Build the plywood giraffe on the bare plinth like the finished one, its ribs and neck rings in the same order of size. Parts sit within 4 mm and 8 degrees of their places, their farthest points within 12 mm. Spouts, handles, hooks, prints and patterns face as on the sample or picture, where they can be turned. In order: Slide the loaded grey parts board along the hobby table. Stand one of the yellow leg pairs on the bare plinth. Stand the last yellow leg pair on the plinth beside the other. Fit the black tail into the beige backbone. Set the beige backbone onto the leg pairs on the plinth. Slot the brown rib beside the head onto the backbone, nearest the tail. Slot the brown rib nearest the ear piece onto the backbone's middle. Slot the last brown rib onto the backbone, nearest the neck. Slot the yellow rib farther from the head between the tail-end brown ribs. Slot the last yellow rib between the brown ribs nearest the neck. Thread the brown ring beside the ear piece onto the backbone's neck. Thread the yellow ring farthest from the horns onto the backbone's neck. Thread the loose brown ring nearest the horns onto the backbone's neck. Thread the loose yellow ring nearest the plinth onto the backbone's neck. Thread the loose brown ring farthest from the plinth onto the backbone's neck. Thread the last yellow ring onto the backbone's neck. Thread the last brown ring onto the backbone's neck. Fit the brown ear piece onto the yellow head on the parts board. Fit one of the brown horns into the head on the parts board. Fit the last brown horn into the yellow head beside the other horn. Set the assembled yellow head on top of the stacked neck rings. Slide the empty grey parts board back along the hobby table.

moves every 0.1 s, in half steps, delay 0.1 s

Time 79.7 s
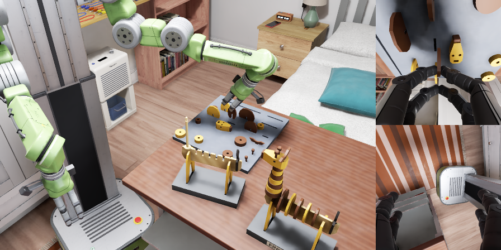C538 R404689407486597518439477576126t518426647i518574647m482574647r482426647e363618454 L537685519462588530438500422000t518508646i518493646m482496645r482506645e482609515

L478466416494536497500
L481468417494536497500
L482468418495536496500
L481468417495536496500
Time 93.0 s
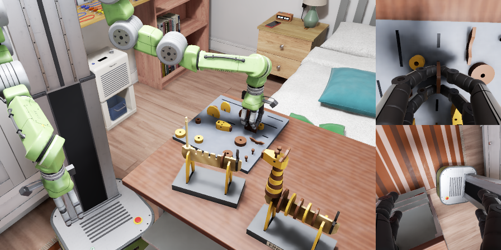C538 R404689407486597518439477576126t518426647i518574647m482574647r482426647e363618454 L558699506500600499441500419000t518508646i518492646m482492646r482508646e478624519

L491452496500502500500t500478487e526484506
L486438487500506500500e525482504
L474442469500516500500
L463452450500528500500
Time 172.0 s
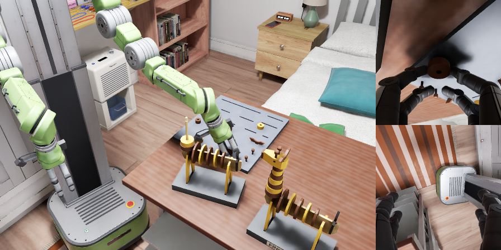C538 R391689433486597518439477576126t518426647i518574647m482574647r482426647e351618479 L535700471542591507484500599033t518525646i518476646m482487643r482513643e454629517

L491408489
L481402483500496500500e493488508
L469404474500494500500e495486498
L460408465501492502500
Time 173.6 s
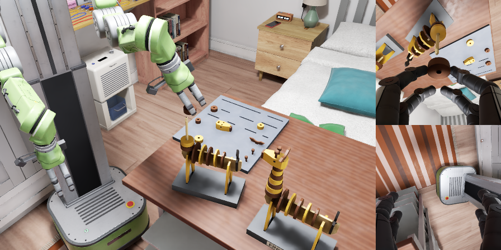C538 R391689433486597518439477576126t518426647i518574647m482574647r482426647e351618479 L501634447540591516463500593033t518525646i518476646m482489643r482511643e443600500

L497510490
hold
hold
L502512495
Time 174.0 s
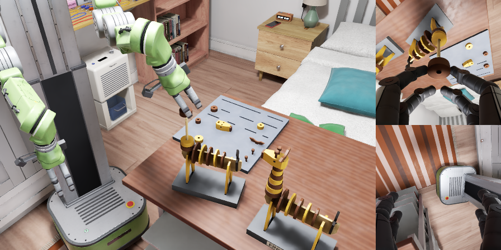C538 R391689433486597518439477576126t518426647i518574647m482574647r482426647e352618479 L499635446539591516461500592033t518525646i518476646m482489643r482511643e443599499

L502520495
L502524495
L503526494
L501540493
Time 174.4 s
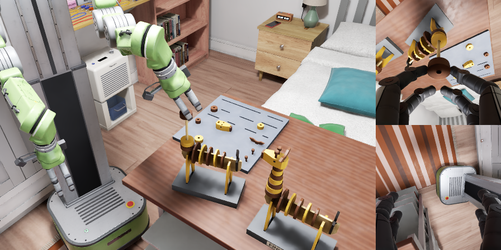C538 R391689433486597518439477576126t518426647i518574647m482574647r482426647e351618479 L499637446539591516462500592033t518525646i518476646m482489643r482511643e443601499

L502554495
L502562495
L502562495
L500564496
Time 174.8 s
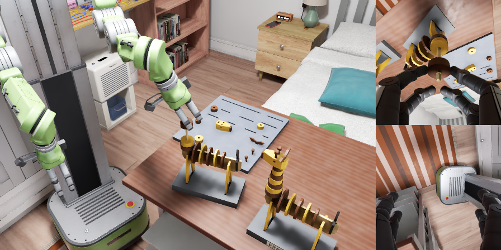C538 R391689433486597518439477576126t518426647i518574647m482574647r482426647e351618479 L500645446538591516462500592033t518525646i518476646m482489643r482511643e442606500

L500560496t500492498i500510498
L502542495t500497499i500503499
L501524493t500501500i500499500m500499500r500501500
Lt500502500m500498500r500502500
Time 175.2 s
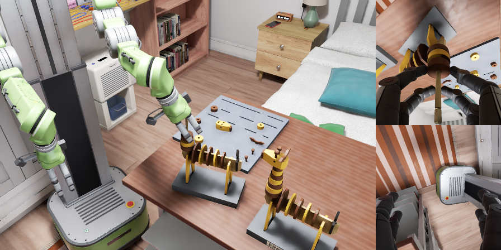C538 R391689433486597518439477576126t518426647i518574647m482574647r482426647e351618479 L500658446539591517461500592033t518525646i518476646m482489643r482511643e442611501

L500506496t500502500i500499500m500497500r500503500
Lt500502500i500498500m500497500r500503500
L502504495t500505500i500495500m500492501r500508501
Lt500507500i500493500m500485503r500515503
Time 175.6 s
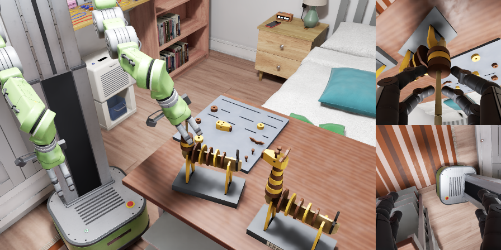C538 R391689433486597518439477576126t518426647i518574647m482574647r482426647e351618479 L499659446539591516462500592038t518527646i518474646m482486643r482514643e442611501

Lt500504500i500495500m500485503r500515503
Lm500488502r500512502
hold
L502498495
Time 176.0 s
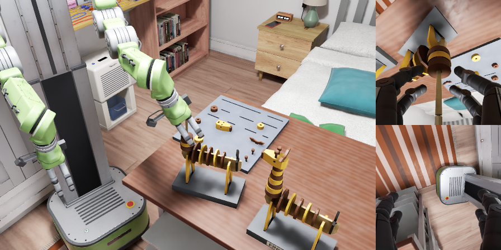C538 R391689433486597518439477576126t518426647i518574647m482574647r482426647e351618479 L500659446539591516462500592049t518533646i518468646m482471646r482529646e442611501

L502486495m500498500r500502500
L503472496
L507462496
L520464503502498499500t500499500i500502500m500502500r500498500e513496516
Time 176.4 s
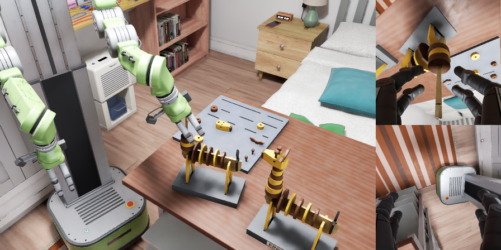C538 R391689433486597518439477576126t518426647i518574647m482574647r482426647e351618479 L500656446539591516462500592049t518533646i518468646m482468646r482532646e442610501

L540482519t500495499i500507499m500507499r500493499e523508524
L552508540t500499500i500501500m500501500r500499500e522526543
L548530565t500496499i500506499m500506499r500494499e514544566
Re497492511 L533552580500498500500t500501501i500497501m500497501r500503501e501560580
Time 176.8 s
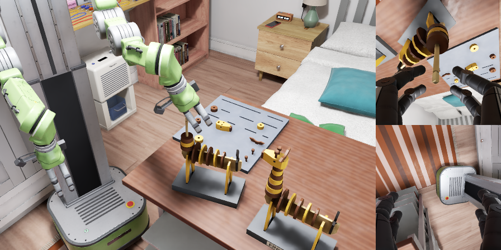C538 R390689433486597518439477576126t518426647i518574647m482574647r482426647e351619479 L507651451539591517461500592043t518530646i518471646m482471646r482529646e445610503

L518566582
L507574578
L501578575i500499500
L496576575
